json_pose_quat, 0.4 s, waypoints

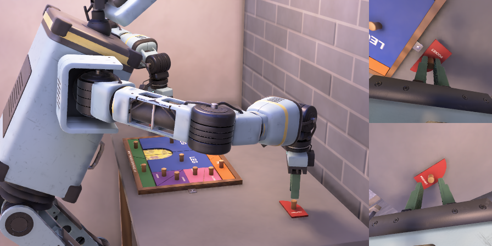R 551 -398 60, 1 0 -100, 43 90 1, 34. L 367 287 66, 1 0 -100, -35 94 0, 14. Base. Camera -120 -1531 696, 29 90 -33, 95 -31 0
{"right": {"position": [0.551, -0.398, 0.060], "rotation": [0.005, 0.219, 0.976, 0.003], "gripper": 0.034}, "left": {"position": [0.367, 0.287, 0.066], "rotation": [0.004, -0.179, 0.984, -0.001], "gripper": 0.014}, "base": [0.000, 0.000, 0.000]}

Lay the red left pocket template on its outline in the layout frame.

{"right": {"position": [0.552, -0.398, 0.060]}, "left": {"position": [0.328, 0.141, 0.078], "rotation": [0.003, -0.179, 0.984, 0.000], "gripper": 0.000}}
